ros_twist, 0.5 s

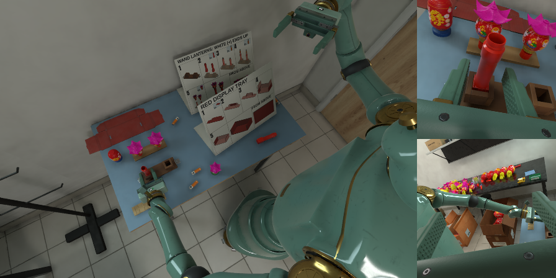R 396 -226 594, 4 100 -8, 99 -5 -15, 110. L 632 266 78, 86 -37 -36, -39 -92 1, 42. Base. Camera 290 300 997, 24 -33 -91, -78 -63 3

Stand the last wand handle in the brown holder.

right_twist: {linear: {x: 0.000, y: 0.000, z: 0.000}, angular: {x: 0.00, y: 0.00, z: 0.00}}
right_gripper: {position: 0.110}
left_twist: {linear: {x: -0.088, y: 0.044, z: 0.171}, angular: {x: 0.00, y: 0.00, z: 0.00}}
left_gripper: {position: 0.042}
cmd_vel: {linear: {x: 0.000, y: 0.000}, angular: {z: 0.000}}
